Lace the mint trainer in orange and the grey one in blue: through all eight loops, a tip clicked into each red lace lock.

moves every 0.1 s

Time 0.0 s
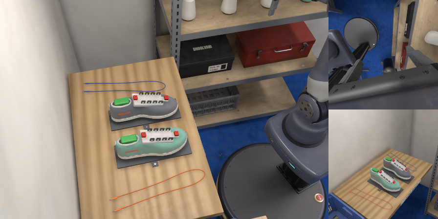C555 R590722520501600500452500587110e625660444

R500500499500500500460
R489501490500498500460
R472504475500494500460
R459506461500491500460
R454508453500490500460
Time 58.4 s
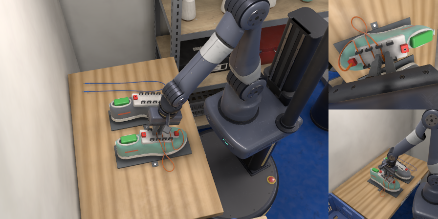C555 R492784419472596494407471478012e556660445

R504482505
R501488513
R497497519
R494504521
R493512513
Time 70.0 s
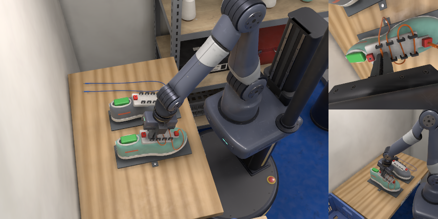C555 R488782414472596494593529522009e553661443

hold
hold
hold
R499499506
R497499514
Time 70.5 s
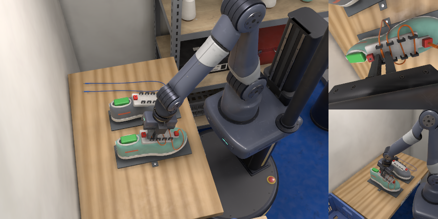C555 R488782414472596494593529522012e553661443

R497499513
R499500506
hold
R500500501500500500488
hold
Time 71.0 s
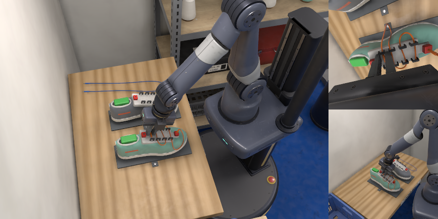C555 R487782418472596494593529522012e553661444

hold
hold
hold
R502500495
R504500488
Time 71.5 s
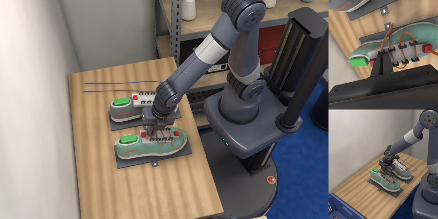C555 R487782417472596494593529522004e553661444

R503500488
R501500494
hold
hold
hold
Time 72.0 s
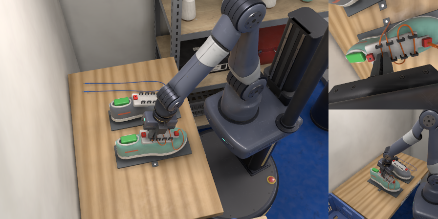C555 R488782414472596494593529522004e553661443

R500500500500500500510
R500500500500500500508
hold
hold
R501499500
